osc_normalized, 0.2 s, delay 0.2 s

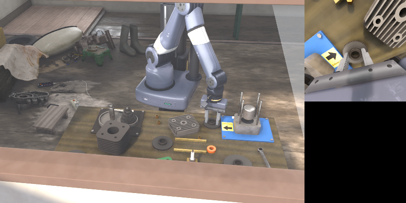R 252 331 22, 0 0 -100, 0 -100 0, 39. Base. Camera 1474 539 961, -76 -32 -56, -37 93 -2

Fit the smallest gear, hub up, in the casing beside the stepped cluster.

[0.035, -0.102, 0.232, 0.000, 0.000, 0.000, 0.46, 0.000, 0.000, 0.000]
